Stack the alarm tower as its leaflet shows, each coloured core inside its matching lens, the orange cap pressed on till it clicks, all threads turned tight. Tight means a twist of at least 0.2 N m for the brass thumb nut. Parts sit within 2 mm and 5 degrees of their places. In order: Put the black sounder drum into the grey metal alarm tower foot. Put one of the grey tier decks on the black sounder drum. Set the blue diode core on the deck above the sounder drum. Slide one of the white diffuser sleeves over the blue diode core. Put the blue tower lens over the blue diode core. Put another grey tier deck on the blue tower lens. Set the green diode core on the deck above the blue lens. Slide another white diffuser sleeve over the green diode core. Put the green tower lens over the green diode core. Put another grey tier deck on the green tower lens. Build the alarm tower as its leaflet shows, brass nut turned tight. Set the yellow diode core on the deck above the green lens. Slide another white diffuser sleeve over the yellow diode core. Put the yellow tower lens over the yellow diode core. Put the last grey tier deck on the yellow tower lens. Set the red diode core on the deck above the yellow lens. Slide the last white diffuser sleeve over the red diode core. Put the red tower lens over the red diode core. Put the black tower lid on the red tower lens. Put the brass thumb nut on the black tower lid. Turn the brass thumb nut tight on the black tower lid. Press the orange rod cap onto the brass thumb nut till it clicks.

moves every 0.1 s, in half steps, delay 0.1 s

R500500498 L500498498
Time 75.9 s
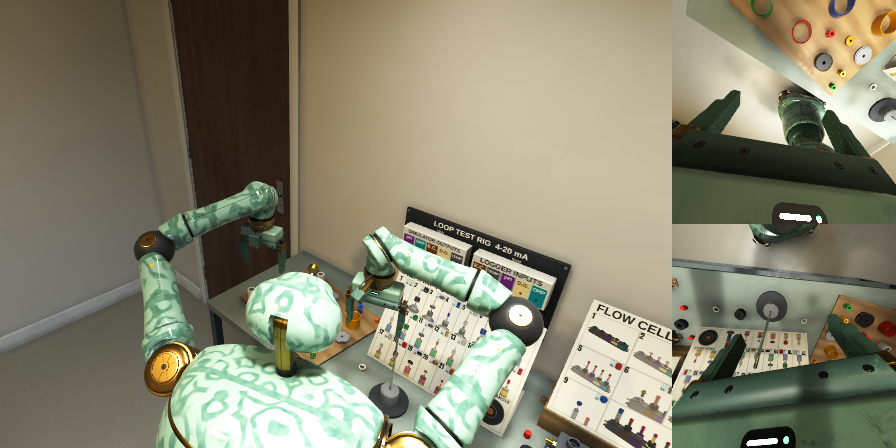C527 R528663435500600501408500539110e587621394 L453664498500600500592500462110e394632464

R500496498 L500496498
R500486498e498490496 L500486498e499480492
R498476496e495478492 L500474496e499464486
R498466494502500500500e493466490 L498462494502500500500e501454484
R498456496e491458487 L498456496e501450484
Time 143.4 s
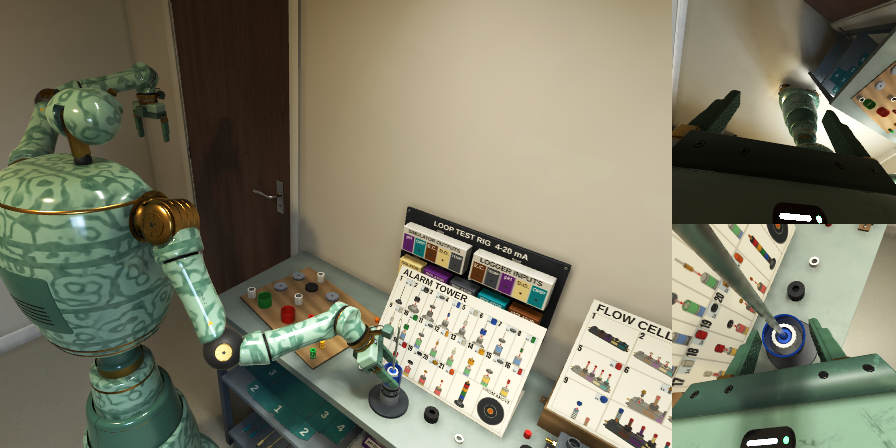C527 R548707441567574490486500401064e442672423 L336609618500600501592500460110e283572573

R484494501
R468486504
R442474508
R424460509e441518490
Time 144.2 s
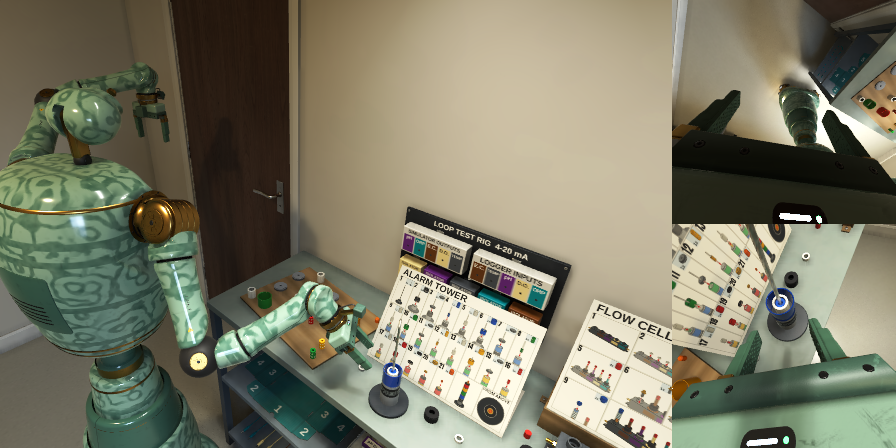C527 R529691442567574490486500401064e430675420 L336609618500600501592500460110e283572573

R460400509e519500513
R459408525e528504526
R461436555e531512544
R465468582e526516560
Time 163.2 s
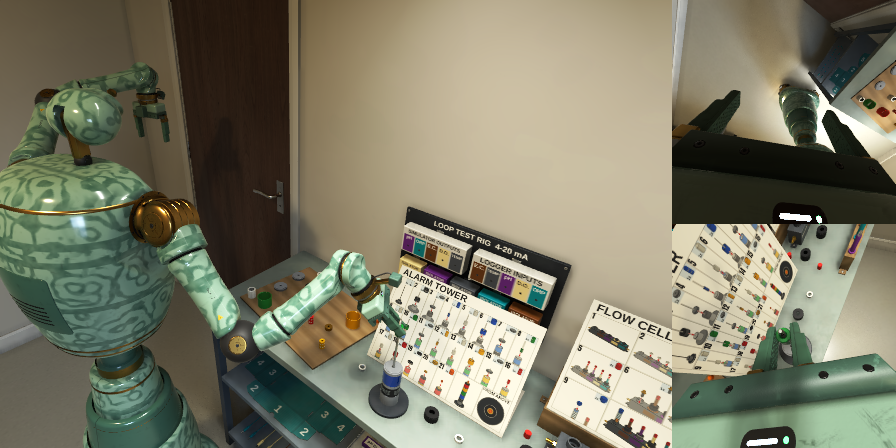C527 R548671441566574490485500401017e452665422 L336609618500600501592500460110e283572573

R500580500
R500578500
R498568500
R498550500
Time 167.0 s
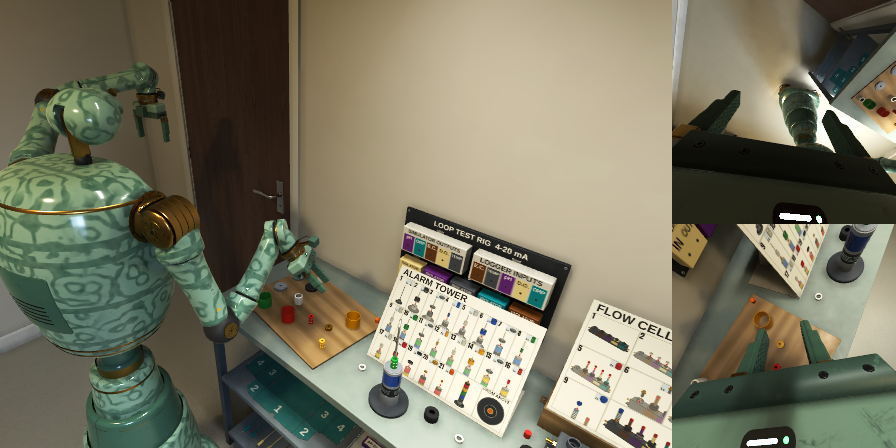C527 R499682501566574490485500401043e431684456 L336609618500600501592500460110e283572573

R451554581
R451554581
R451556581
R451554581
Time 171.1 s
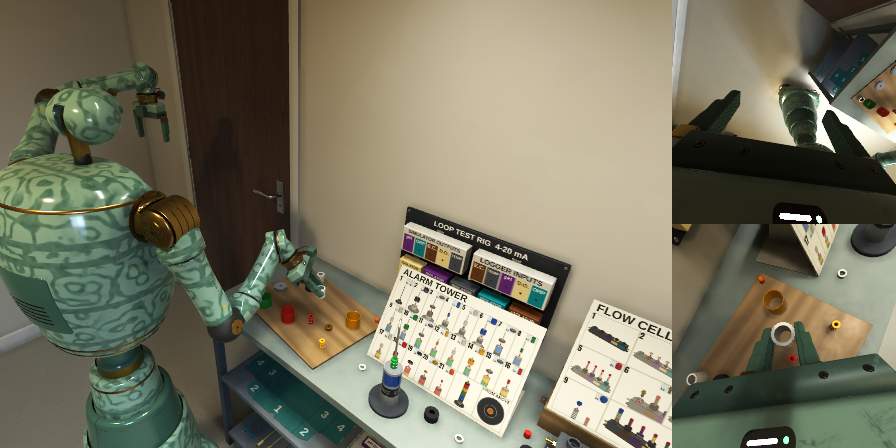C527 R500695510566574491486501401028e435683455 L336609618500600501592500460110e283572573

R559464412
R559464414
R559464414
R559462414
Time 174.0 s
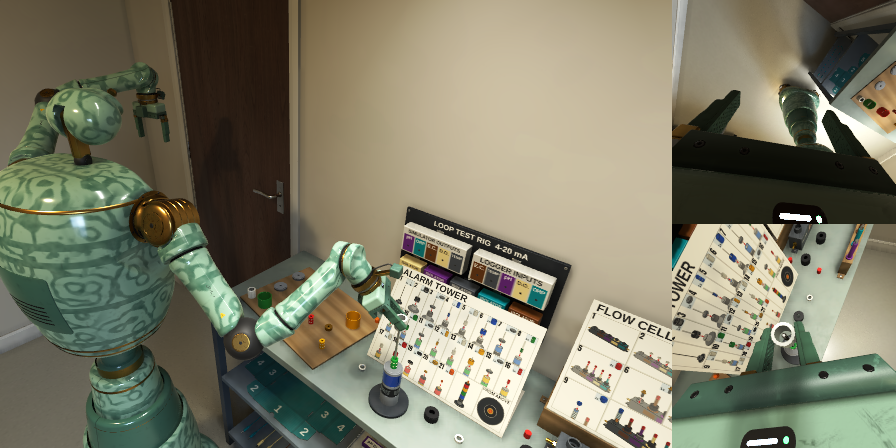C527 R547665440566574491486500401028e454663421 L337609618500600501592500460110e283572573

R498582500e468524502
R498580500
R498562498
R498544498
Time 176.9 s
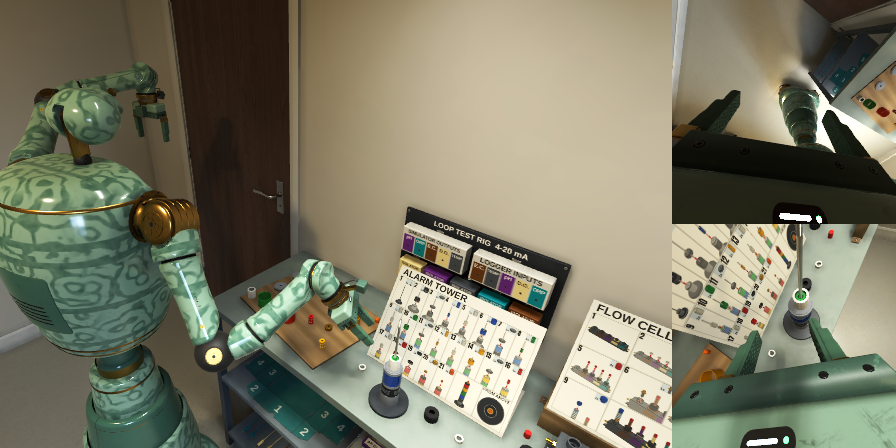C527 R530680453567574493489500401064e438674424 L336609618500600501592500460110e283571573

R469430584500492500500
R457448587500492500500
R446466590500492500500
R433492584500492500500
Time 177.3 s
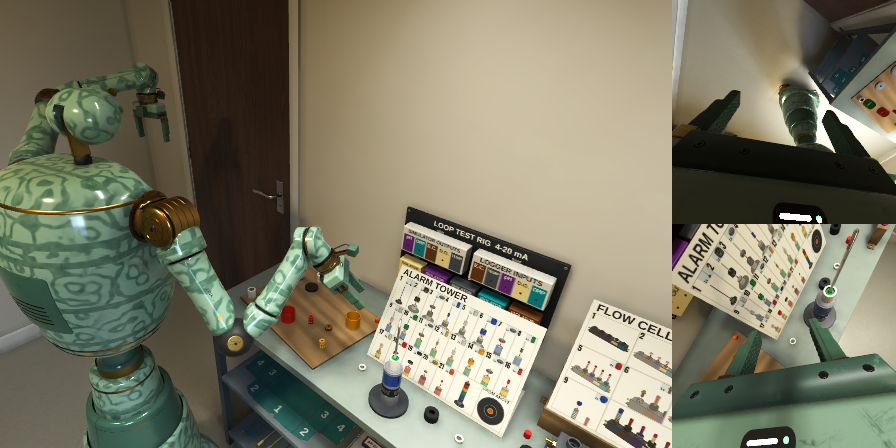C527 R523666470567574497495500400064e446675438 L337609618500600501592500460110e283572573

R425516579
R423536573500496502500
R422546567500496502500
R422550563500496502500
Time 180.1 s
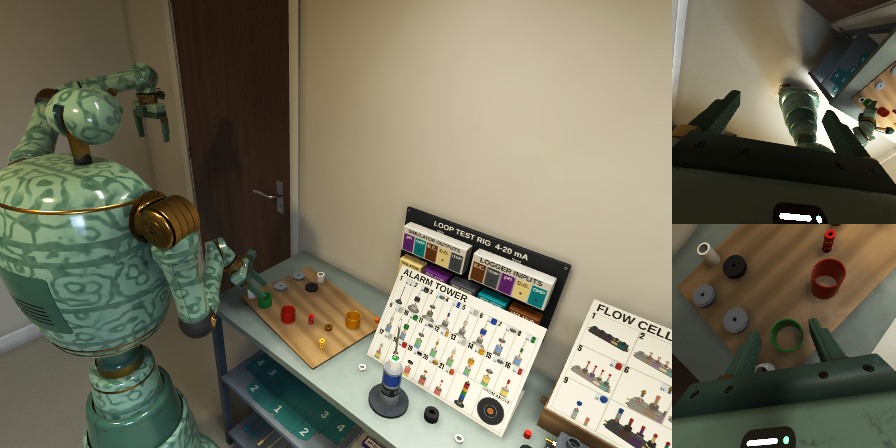C527 R448716537567574506509500400064e415686462 L336609618500600501592500460110e283572573

R506542500
R502528500
R500516500
R500510498
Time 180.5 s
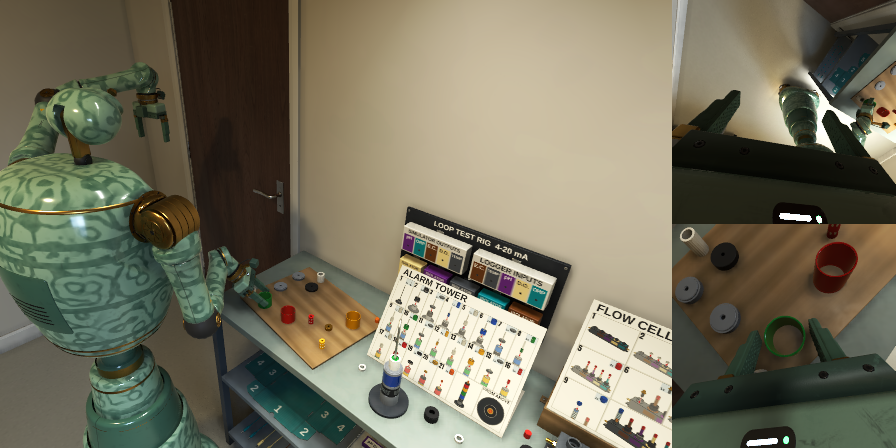C527 R450725537567574506509500400064e418686462 L336609618500600501592500460110e283572573

R500504498
hold
R498500500500500502483
hold
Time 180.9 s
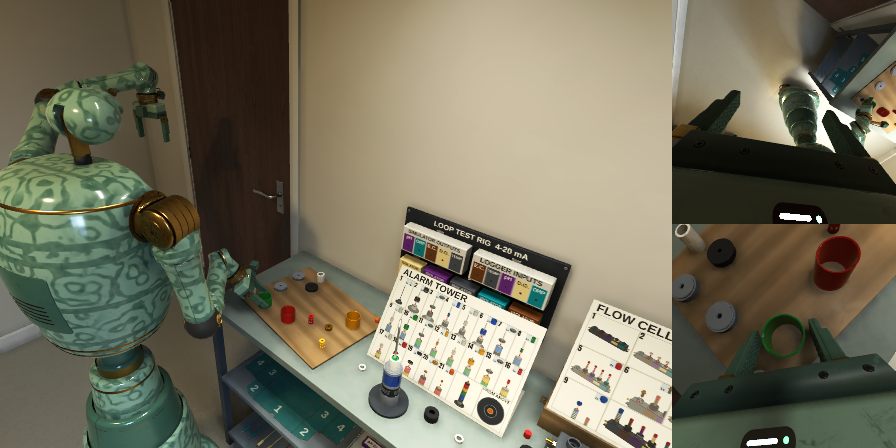C527 R450726537567574506509500400064e418686461 L336609618500600501592500460110e283572573

R500500500500500500500
hold
R500496498
R500484498
R500464500
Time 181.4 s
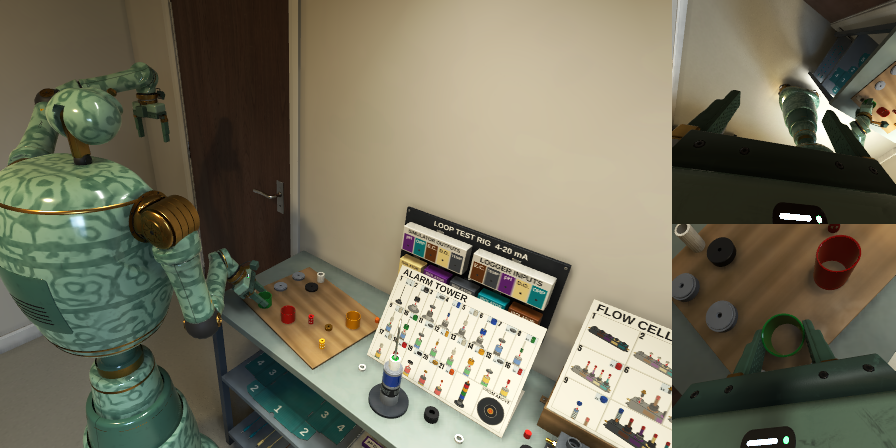C527 R449726537566575506509500400049e418686461 L336609618500600501592500460110e283572573

R502434500e492500505
R508410494
R528414472
R551430449500504500500
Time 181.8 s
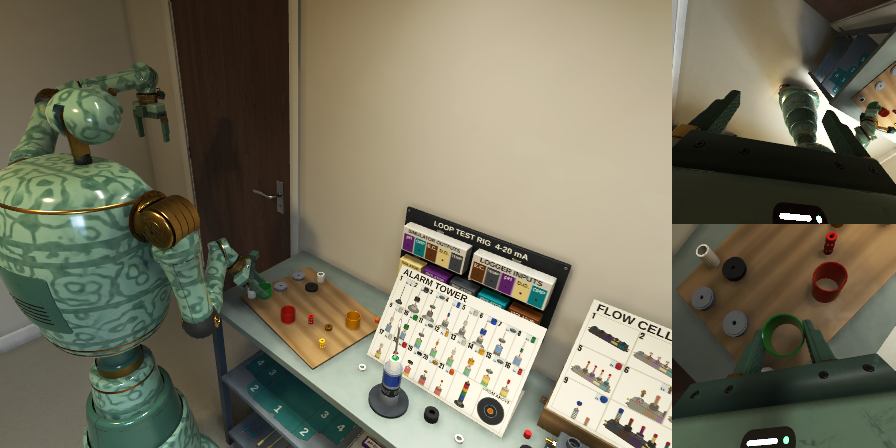C527 R450714537566575506509500400049e416686462 L336609618500600501592500460110e283572573

R570448431
R577462425498504498500
R579468425498504498500
R577468423
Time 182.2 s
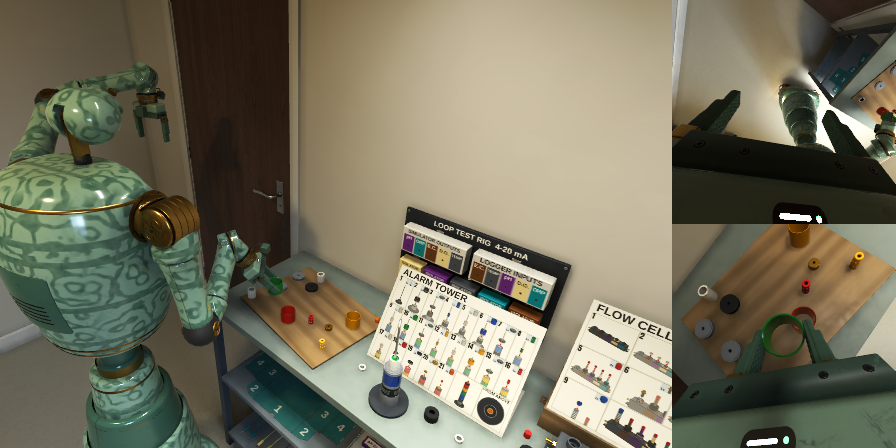C527 R463702524566575505507500400049e419686453 L337609618500600501592500460110e283572573

R577468423500504500500
R577466423500506500500
R577466425
R577468425500504498500e542476443
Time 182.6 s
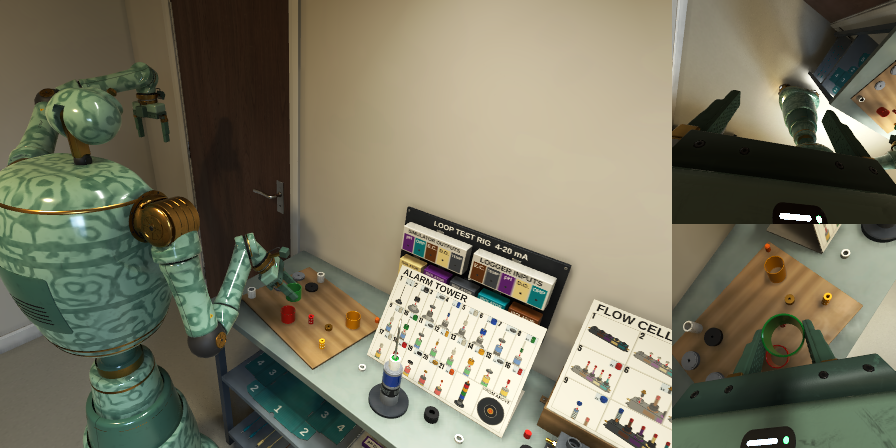C527 R479695508566575503504500400049e427683442 L336609618500600501592500460110e283572573

R577468423500506498500e542472443
R577468423e537470446
R577466423498504500500e533468448
R575466423498504500500e531466450
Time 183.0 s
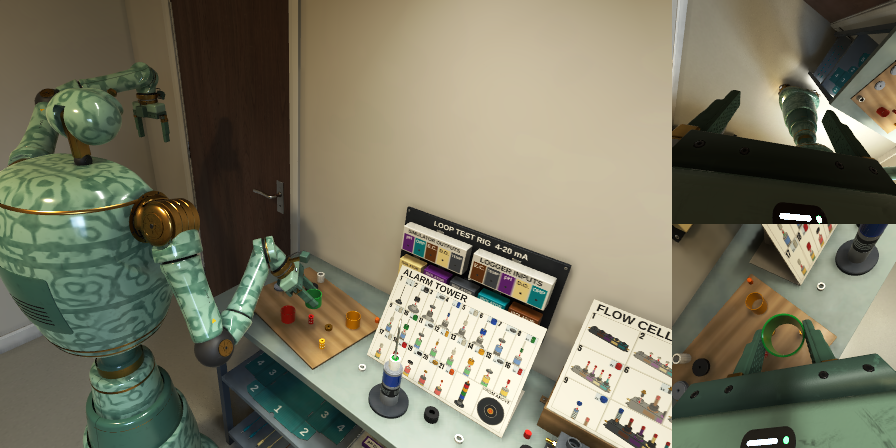C527 R495689492567575501502501400049e435678430 L337609618500600501592500460110e283572573

R575464425500504500500e527464454
R575462425500506498500e526466460
R574454427500506498500e526470470
R570448429500506500500e529472480
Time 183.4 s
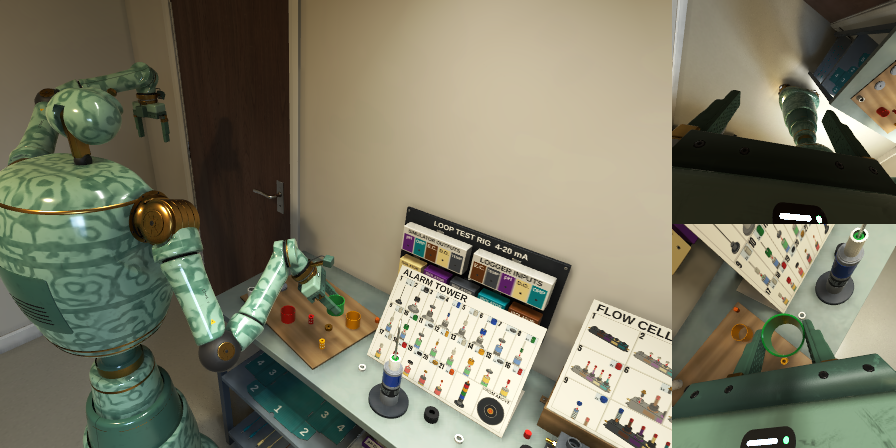C527 R511681476566575499499500400049e441670420 L336609618500600501592500460110e283572573

R566438434500508500500e533472488
R564432436500508498500e538472496
R560426440500508498500
R558422442498510500500
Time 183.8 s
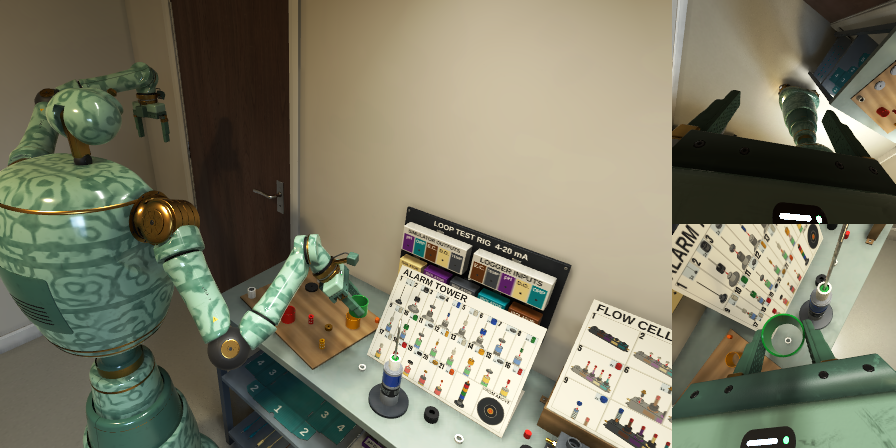C527 R526669462566575496494501400049e448664417 L336609618500600501592500460110e283572573

R557420444498510500500
R558426442500510498500
R562452438
R562480438
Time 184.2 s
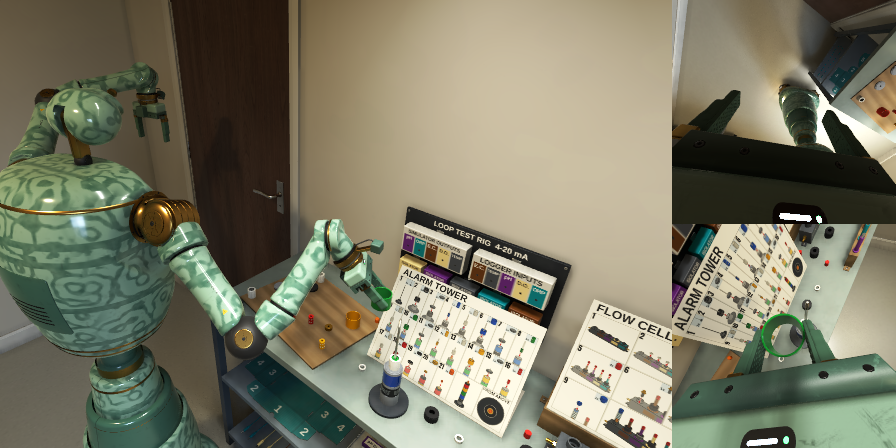C527 R538653450566575492487500401049e458656417 L337609618500600501592500460110e283572573

R545508453498502500500
R523524477
R505522492
hold
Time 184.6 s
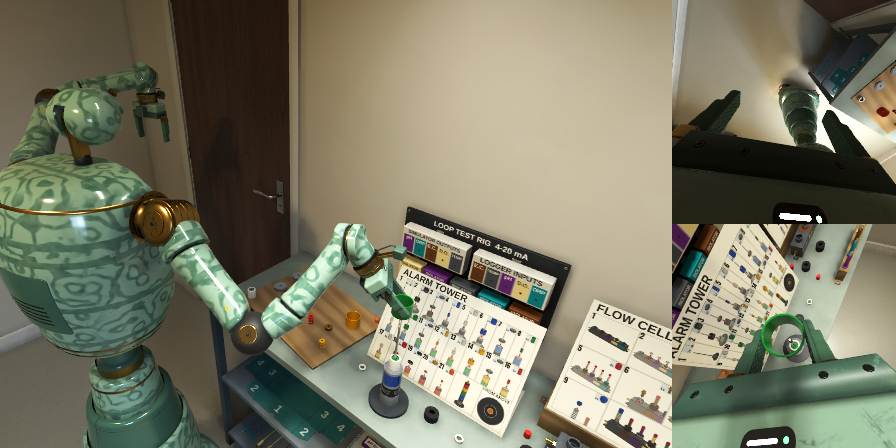C527 R548653441565575491486500401049e460653417 L337609618500600501592500460110e283572573

R500500500500500498500
hold
hold
R498512498
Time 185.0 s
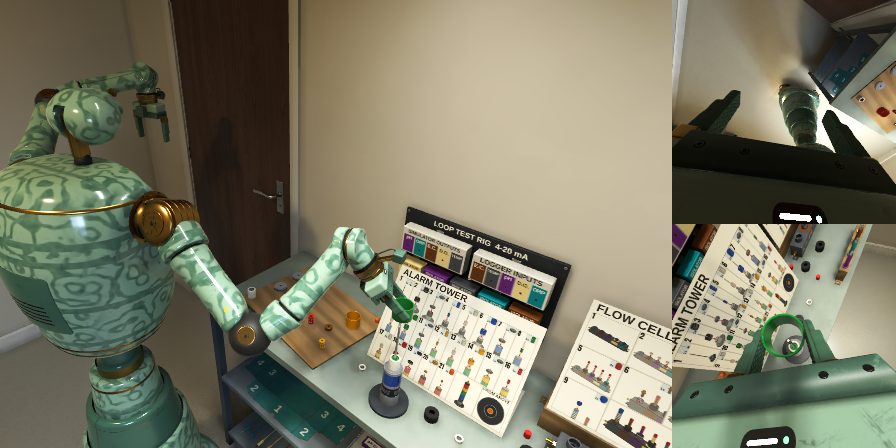C527 R548654441566575491486500401049e459654416 L336609618500600501592500460110e283572573

R498530498
R498554498e476526502
R500570498
R500578500
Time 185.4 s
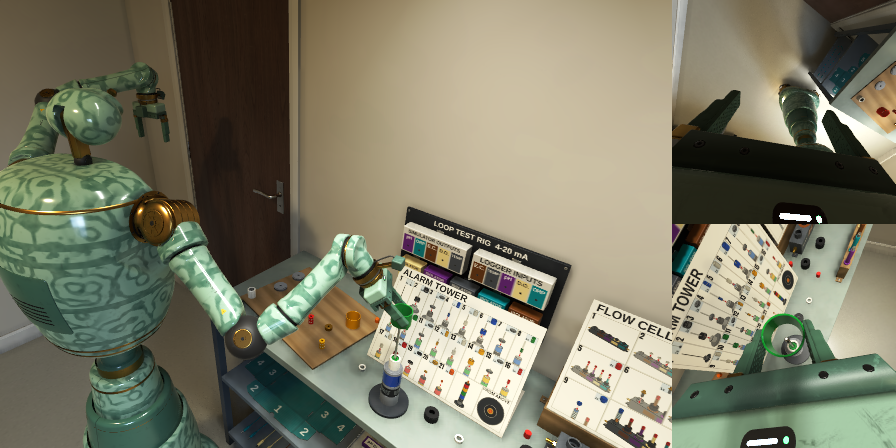C527 R548660440566575491486500401049e457657416 L336609618500600501592500460110e283572573

R498580500
R498580498
R498580498
R498580500
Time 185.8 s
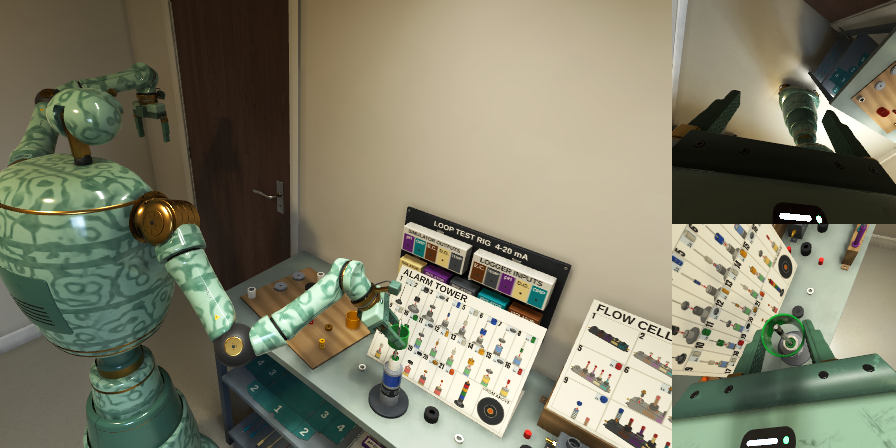C527 R548677441566575490486500401049e451662416 L336609618500600501592500460110e283572573

R498576500e478520507
R498560498
R498540500
R500520500
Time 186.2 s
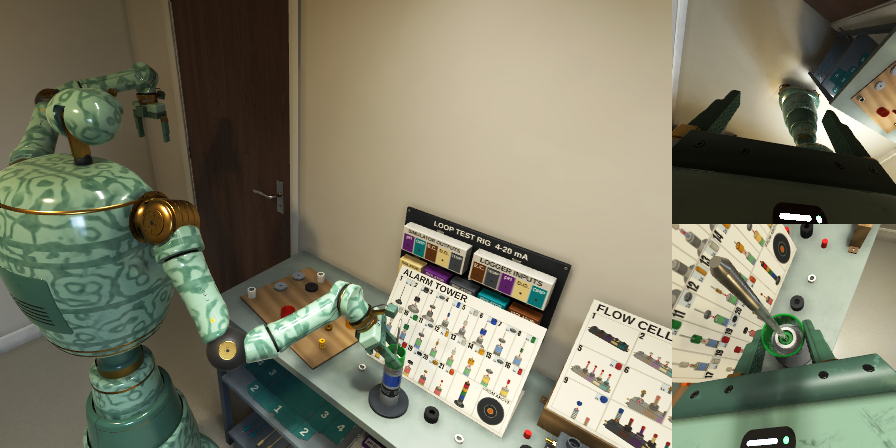C527 R548692440566575490486500401049e446665416 L337609618500600501592500460110e283572573

hold
hold
hold
R498502500
R498506500
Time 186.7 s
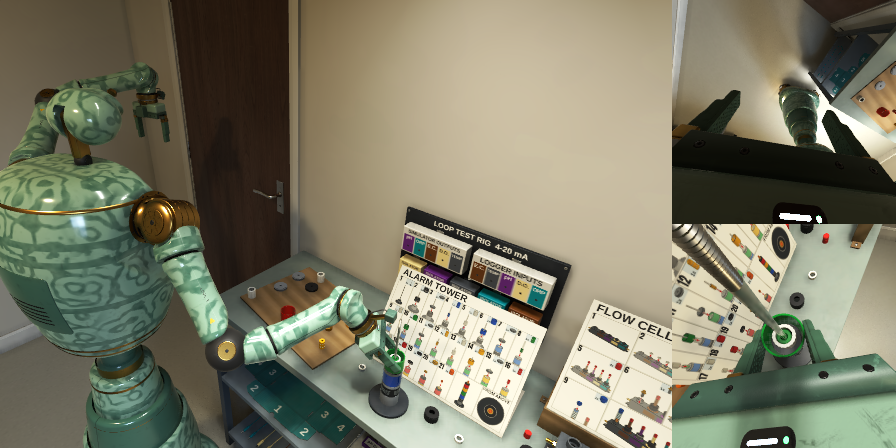C527 R548695441566575491486500401049e446666417 L336609618500600501592500460110e283572573

hold
R500500500500500500515
hold
hold
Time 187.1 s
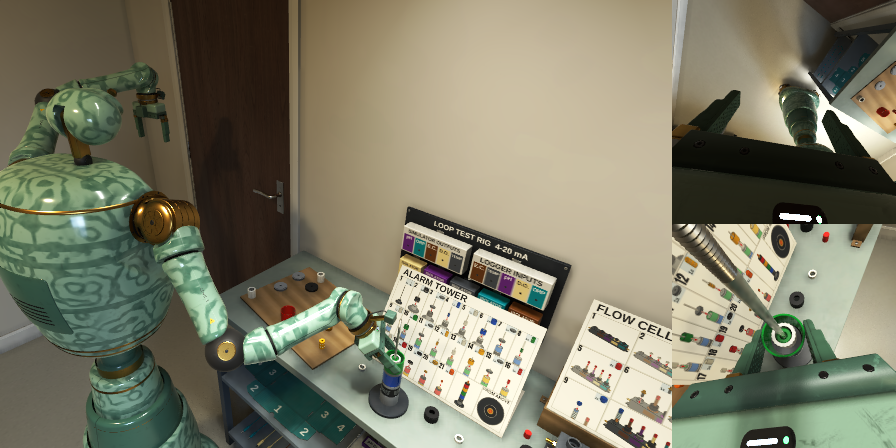C527 R548696441566575490486500401063e446666417 L337609618500600501592500460110e283572573

hold
R498498500
R484494501
R466488504
R441478510
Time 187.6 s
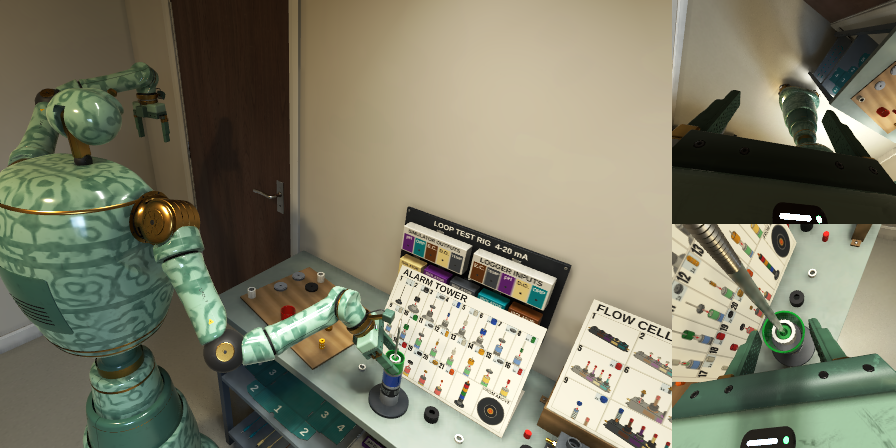C527 R546695441566575491486500401064e445666416 L337609618500600501592500460110e283572573

R421468521e448522495
R419466545500498500500e457526511
R428466569e476526526
R437468584500498500500e490528539
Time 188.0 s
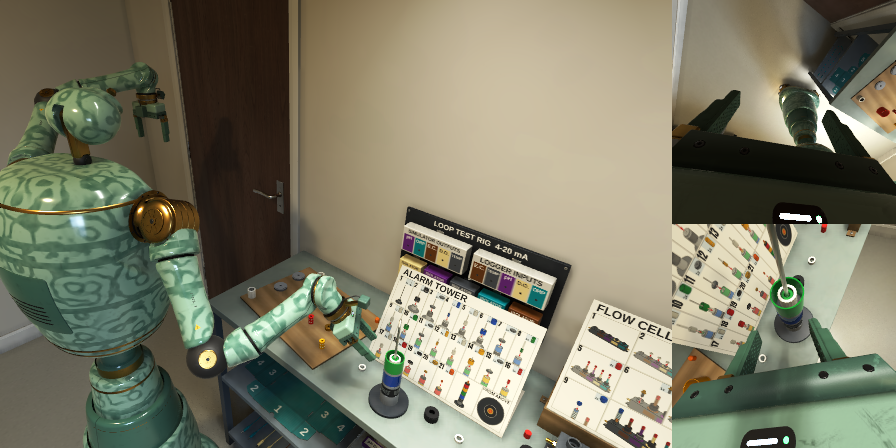C527 R530689448566574491487500401064e436670416 L336609618500600501592500460110e283571573

R442468590500496500500e499528550
R442470592500496502500
R442468592500496502500
R442470594500496502500
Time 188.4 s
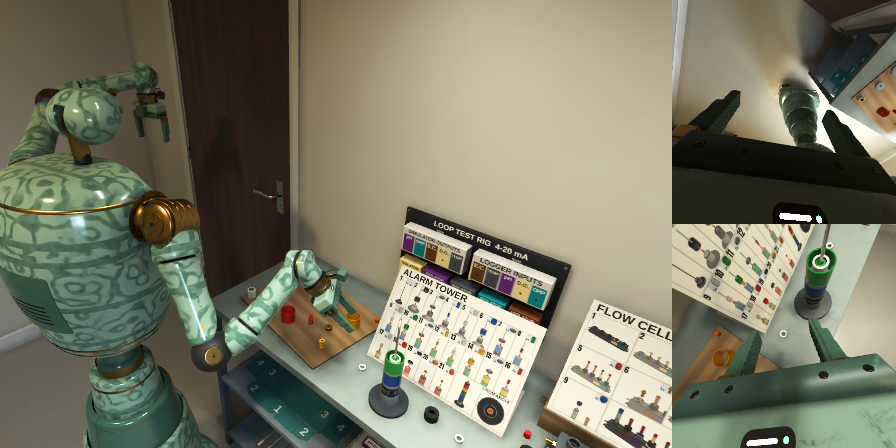C527 R518682466567574492489500401064e434676425 L336609618500600501592500460110e283572573

R442472594500496500500
R442478594500496500500
R442484596500496500500
R440492596500496502500
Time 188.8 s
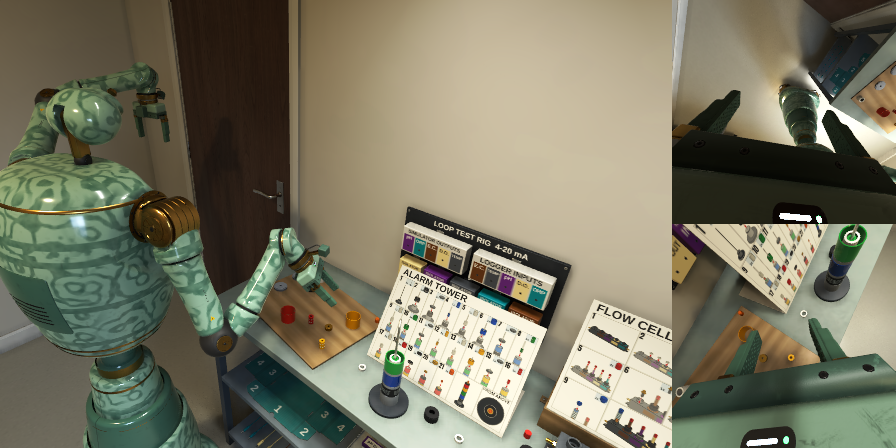C527 R505677485567574494492500400064e434681442 L337609618500600501592500460110e283572573

R440498594500496502500
R440508592502496500500
R442516592502496500500
R442524590500496500500
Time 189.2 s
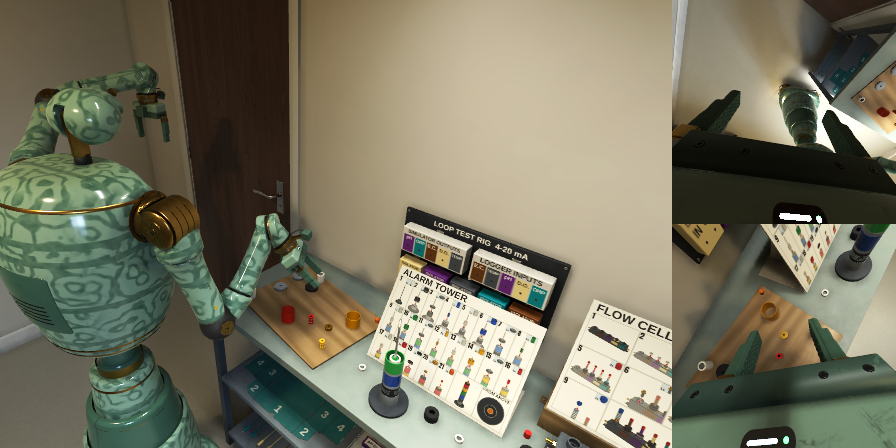C527 R493678505567574496494500400064e429684459 L336609618500600501592500460110e283572573

R442530590500496500500
R443538588500496500500
R445544584500496502500
R447548582502496502500
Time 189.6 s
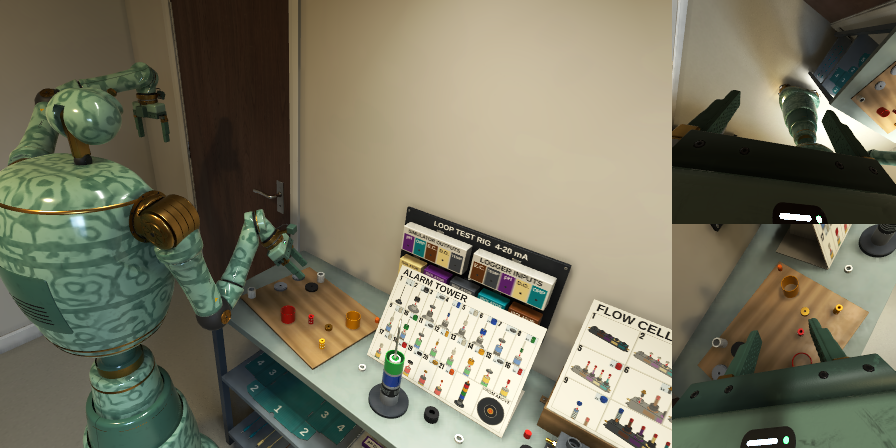C527 R481684524567574497496499400064e423684468 L336609618500600501592500460110e283572573

R447552580502496500500
R447554580500496500500
R447554580500496500500
R447554582502496502500
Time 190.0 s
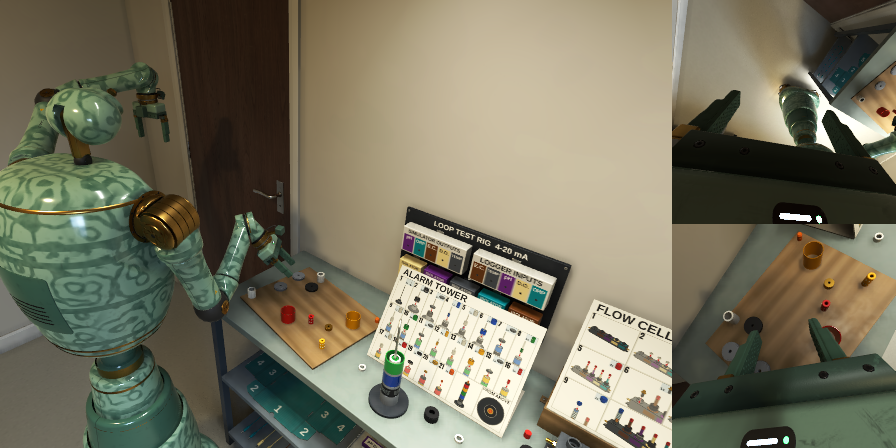C527 R470695541567574498498499400064e420684475 L336609618500600501592500460110e283572573

R447554580502494502500
R453556573
R460560565
R479554541
